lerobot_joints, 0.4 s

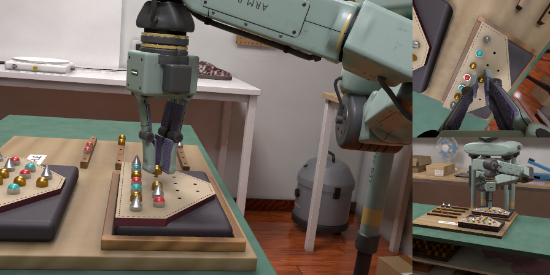R joints -79 105 70 107 69 103 29, 634 169 87, 0 0 -100, -89 -46 0, 12. Torso joints 552. Camera 671 789 258, -16 -96 -21, -99 15 9
{"j1.pos": -78.9, "j2.pos": 105.2, "j3.pos": 70.5, "j4.pos": 106.9, "j5.pos": 69.1, "j6.pos": 103.5, "j7.pos": 29.2, "grip.pos": 10, "t1.pos": 552.4}

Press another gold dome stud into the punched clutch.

{"j1.pos": -79.9, "j2.pos": 106.1, "j3.pos": 73.9, "j4.pos": 108.4, "j5.pos": 69.2, "j6.pos": 99.6, "j7.pos": 29.7, "grip.pos": 0, "t1.pos": 552.2}
